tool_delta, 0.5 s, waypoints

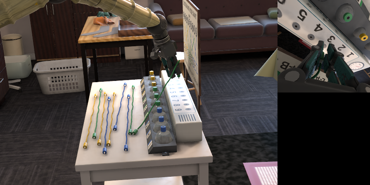R 117 579 1886, 28 95 16, -45 -2 89, 13. Base. Camera 1515, -2 33 94, 100 6 0

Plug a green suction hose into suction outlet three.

R510500530500500500487 B500500500
